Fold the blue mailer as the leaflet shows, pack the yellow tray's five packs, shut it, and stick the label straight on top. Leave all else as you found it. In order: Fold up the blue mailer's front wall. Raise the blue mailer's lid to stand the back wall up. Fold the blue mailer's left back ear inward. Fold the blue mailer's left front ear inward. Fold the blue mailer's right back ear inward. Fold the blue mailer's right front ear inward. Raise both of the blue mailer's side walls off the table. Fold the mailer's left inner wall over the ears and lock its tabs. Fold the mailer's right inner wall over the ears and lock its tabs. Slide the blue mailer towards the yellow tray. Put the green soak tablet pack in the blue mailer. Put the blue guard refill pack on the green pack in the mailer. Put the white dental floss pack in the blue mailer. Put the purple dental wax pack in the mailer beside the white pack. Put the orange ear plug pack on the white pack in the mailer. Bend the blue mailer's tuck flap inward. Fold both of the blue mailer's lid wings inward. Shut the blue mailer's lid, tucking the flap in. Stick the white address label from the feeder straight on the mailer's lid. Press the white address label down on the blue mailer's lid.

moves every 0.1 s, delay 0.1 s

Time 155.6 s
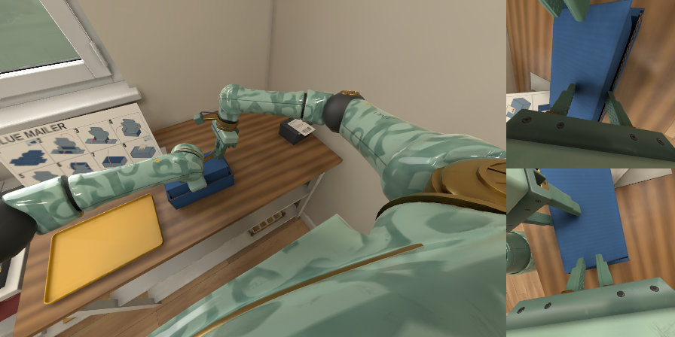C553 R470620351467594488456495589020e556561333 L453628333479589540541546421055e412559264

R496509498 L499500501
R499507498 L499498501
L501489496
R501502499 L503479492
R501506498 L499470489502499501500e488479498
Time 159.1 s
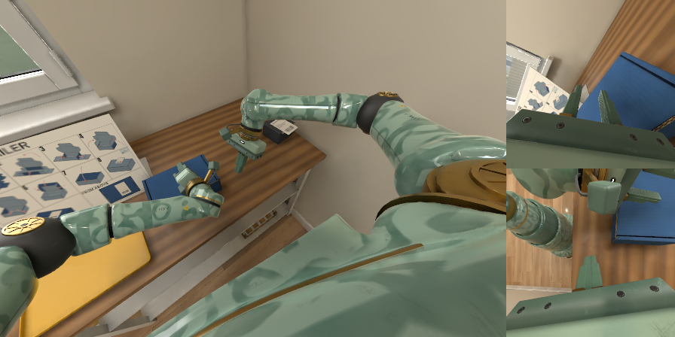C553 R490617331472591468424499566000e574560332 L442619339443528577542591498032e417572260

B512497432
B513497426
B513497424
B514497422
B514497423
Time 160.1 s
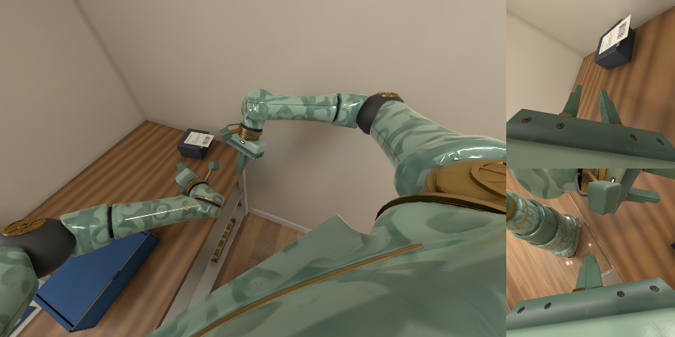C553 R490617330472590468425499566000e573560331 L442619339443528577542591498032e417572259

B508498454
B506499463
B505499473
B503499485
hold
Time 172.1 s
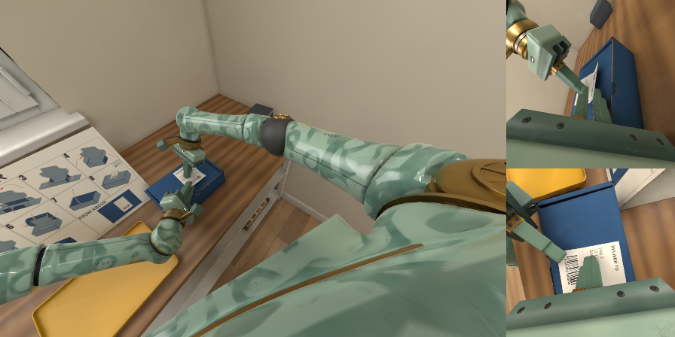C553 R441633336472591468424500565000e519567321 L448629328503526596528592474010e396570246

L499492479
L499493478500500500517
R501498499 L500487475e488495487
R501492499500500500533 L499476468500500500538e483489483
R501490499 L499465467e481485480
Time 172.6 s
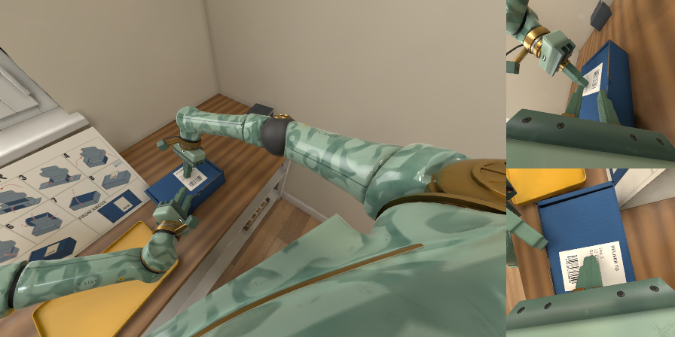C553 R441633336472591468424500565000e519567321 L448624316503526597528593474027e391569239

R501494499500500500540 L500456470e481482480
R501498498500500500538 L500465481e487485487
R502500498 L500484493
R502503499 L500496500501500500500
R501506500501500502500
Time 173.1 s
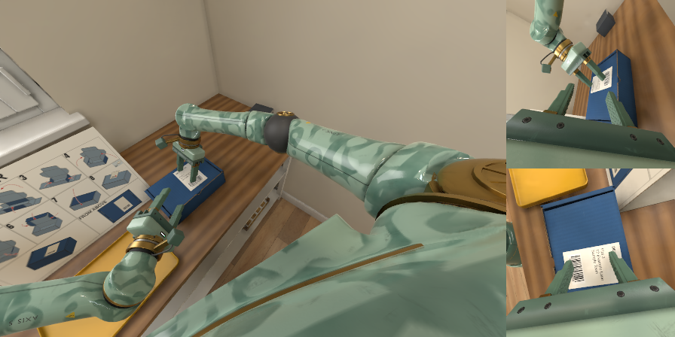C553 R442630336472591468424499565066e521566322 L447608304503526596528593474060e383562231

R500506500
R501503500500500499500
R500500499498500497500
R500499500497500497500
R500499500498500498500
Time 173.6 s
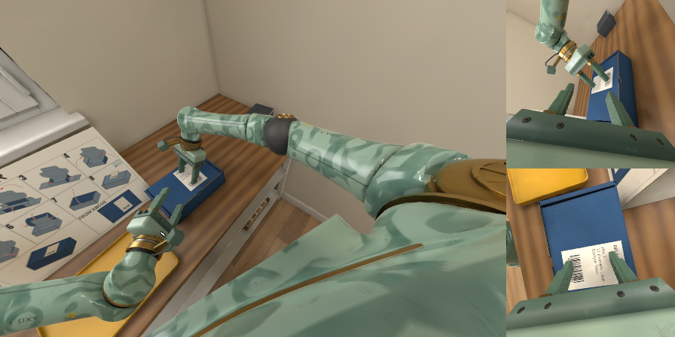C553 R442633336473591468424500565066e520567321 L447608304503525597528593475060e383562231

hold
hold
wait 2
R500499499
hold
hold
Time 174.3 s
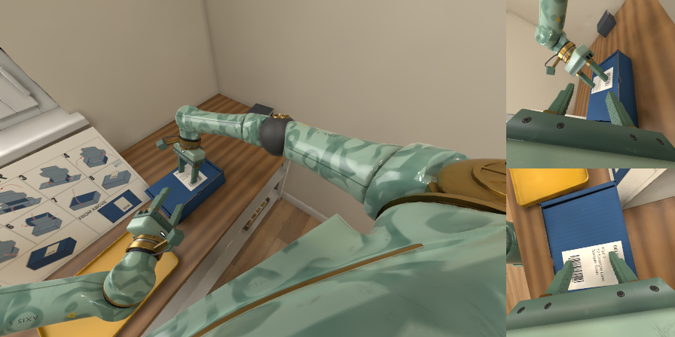C553 R442632335474591466424503565066e518567321 L447608304503525597528593475060e383562231

R500498499
R500488500501500501500
R502478502
R510474508501500501500
R517474514501500501500
R523475520
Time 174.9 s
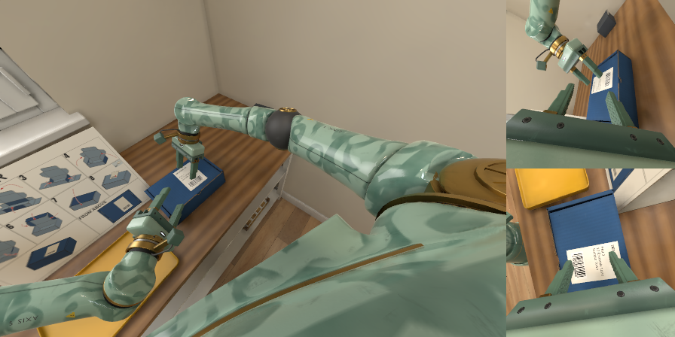C553 R443625337473591468424501565066e523564324 L447608304503525597528593475060e383562231

R526476524
R528476525
R526478523
R516486515
hold
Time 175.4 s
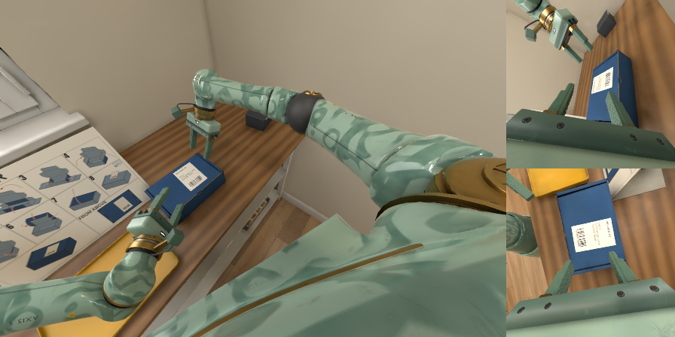C553 R457612349473591468424500565066e535558331 L447608304503525597528593475060e383562231

R500499500500500500500
hold
hold
hold
R485514486500500500470
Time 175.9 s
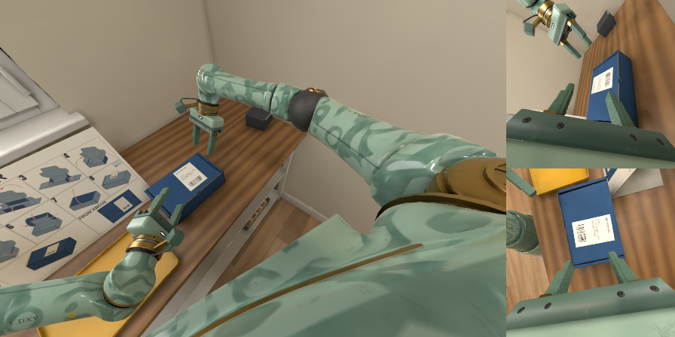C553 R458611351473591468424500565066e535558331 L447608304503525597528593475060e383562231

R471528473500499500460e478512489
R465534468500499500460e472514485
R467533471500500500464
R478532480
R489529490
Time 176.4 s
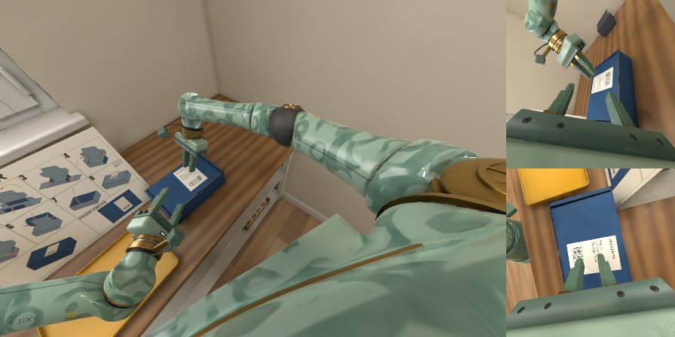C553 R444626338473591467423501564026e524563325 L447608304503525597528593475060e383562231

R496522496
R499513498
R500506499
hold
hold
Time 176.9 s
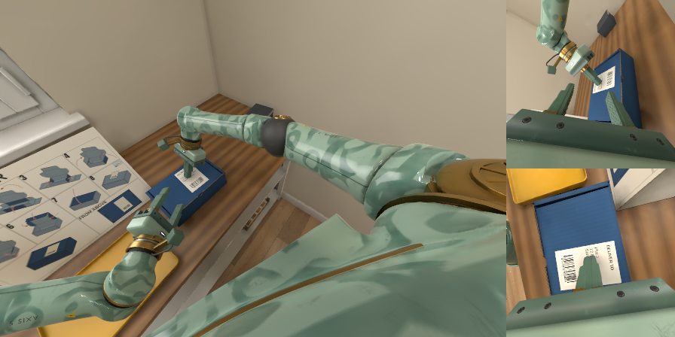C553 R441633337472591468424500565000e519568321 L447608304503525597527593475060e383562231

hold
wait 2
R502498499
R502493499500500500533
R501493500
R500496500501500501540
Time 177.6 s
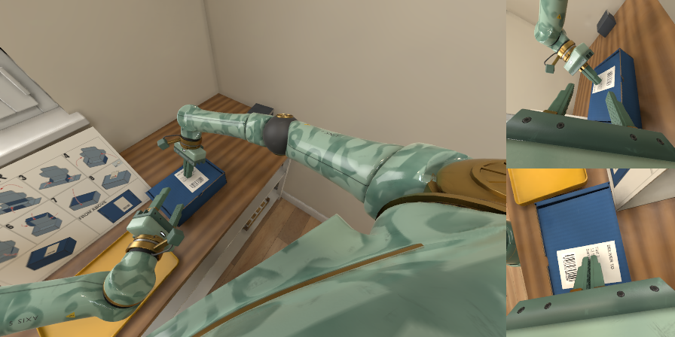C553 R442631336472591468424500565033e520567322 L447608304503525597528593475060e383562231

R500499499501500501533
R500500500501500501500
R501502500500500500500
R501503499499500499500
R500504499499500498500
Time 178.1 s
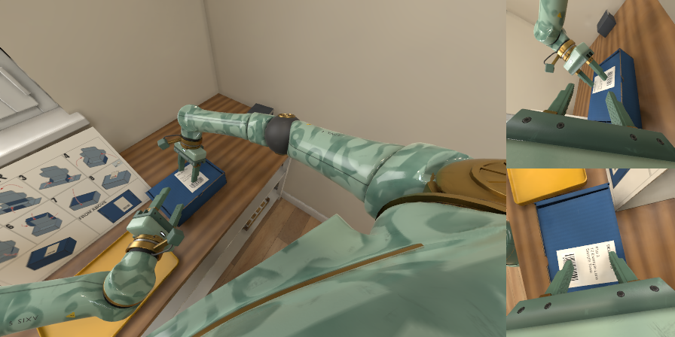C553 R442632336472591468424499565066e521567322 L447608304503525597528593475060e383562231

R500504500499500498500
R500503500500500500500
R500502500502500503500
R500502500503500503500
R501501500503500503500
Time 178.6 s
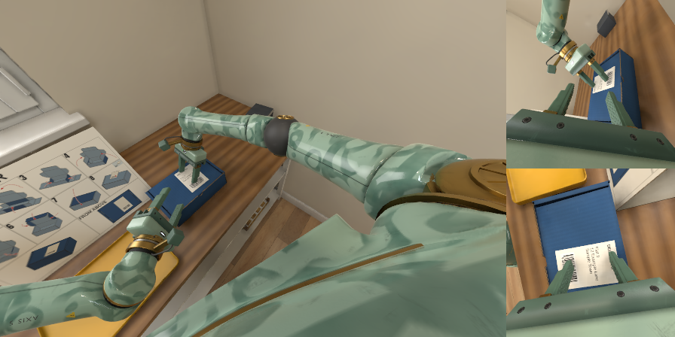C553 R442633337471591469424497564066e521568322 L447608304503525597528593475060e383562231

hold
hold
hold
R500503500
R500504500
hold
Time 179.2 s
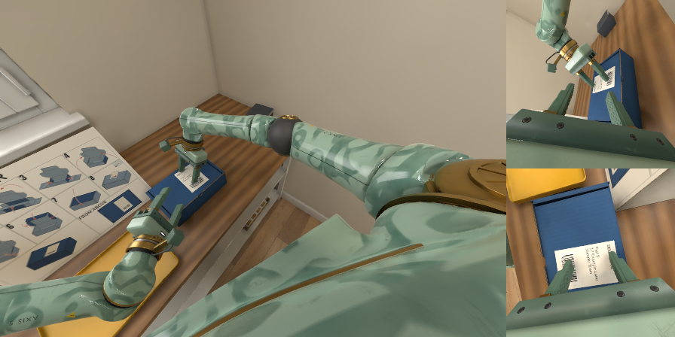C553 R442633337469590471424495564066e523569323 L447608304503525597528593475060e383562231

L500500500
hold
hold
R501492500500500499500
R502480501498500497500
R508473506498500498500
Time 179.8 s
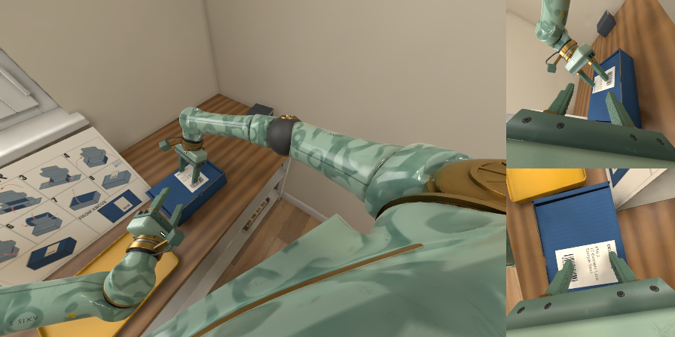C553 R442632336470591470424496565066e523568323 L447608304503525597528593475060e383562231

R515473513499500498500
R523474520499500499500e517484513
R527475524e521485514
R530475526e523487513
R528477524e520488510
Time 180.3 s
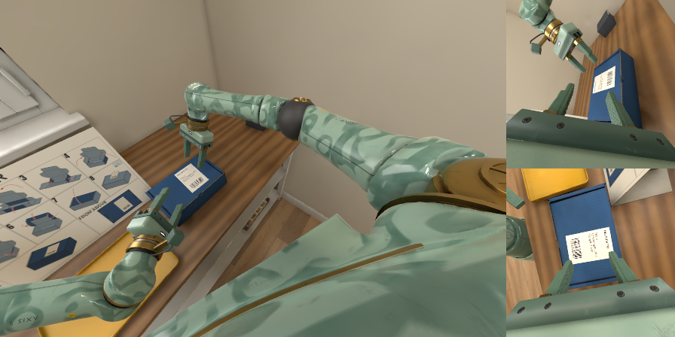C553 R451618345472591468424500565066e530561329 L447608304503525597528593475060e383562231

R517486514500499500500
R506495504
hold
hold
hold
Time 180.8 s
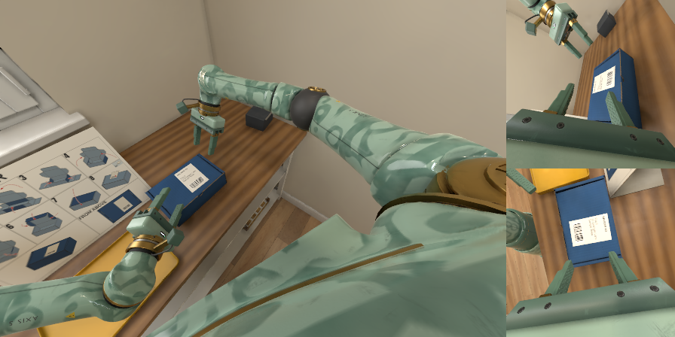C553 R459611352473591468423500564066e536557331 L447608304503525597528593475060e383562231

hold
hold
hold
hold
hold
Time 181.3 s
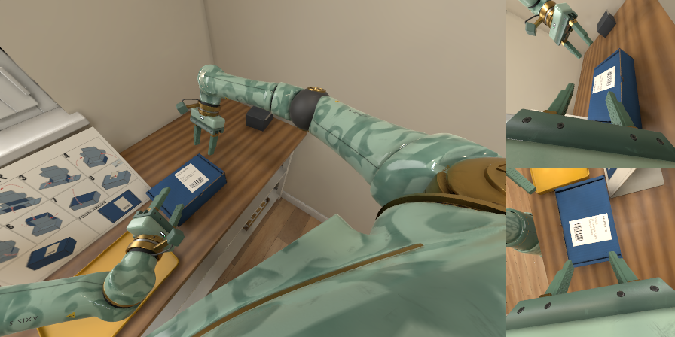C553 R459612351473591468423500564066e536557331 L447608304503525597528593475060e383562231

hold
hold
hold
hold
hold
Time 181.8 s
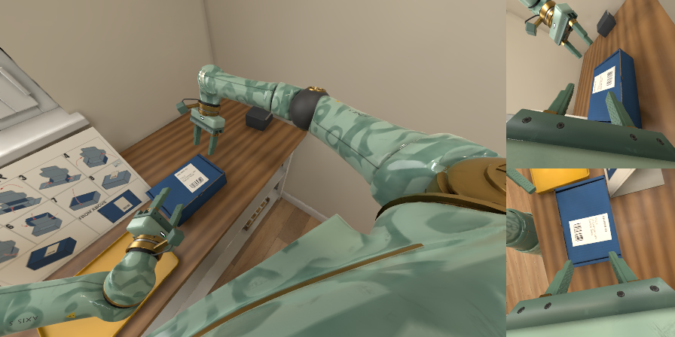C553 R459612351473591468423500564066e536557331 L447608304503525597528593475060e383562231

done
